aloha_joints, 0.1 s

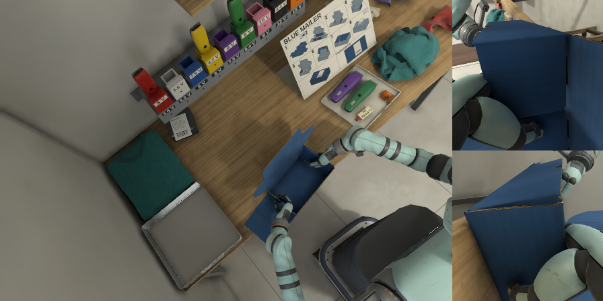R joints 31 14 -25 92 76 -70 -63, 503 -1 30, 54 24 -81, -22 97 14, 20, tips 13 26 103, 18 58 104, 3 59 104. L joints 0 36 -10 115 75 -43 -80, 459 219 42, 80 -1 -60, -9 99 -14, 0, tips 14 -34 104, 17 -44 105, 5 -44 104. Torso joints 258. Base. Camera 245 323 1268, 38 -5 -92, -56 -81 -19
[0.008, 0.624, -0.177, 2.002, 1.305, -0.755, -1.395, 0.00, 0.014, -0.034, 0.104, 0.017, -0.044, 0.105, 0.005, -0.044, 0.104, 0.533, 0.251, -0.433, 1.598, 1.325, -1.227, -1.103, 0.25, 0.013, 0.026, 0.103, 0.018, 0.058, 0.104, 0.003, 0.059, 0.104, 0.258, 0.000, 0.000, 0.000]

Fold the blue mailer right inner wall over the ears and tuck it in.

[0.011, 0.623, -0.182, 1.989, 1.311, -0.753, -1.402, 0.00, 0.020, -0.061, 0.089, 0.016, -0.026, 0.096, 0.004, -0.032, 0.097, 0.537, 0.255, -0.430, 1.586, 1.343, -1.227, -1.120, 0.05, 0.014, 0.034, 0.101, 0.017, 0.050, 0.103, 0.003, 0.054, 0.103, 0.258, 0.000, 0.000, 0.000]
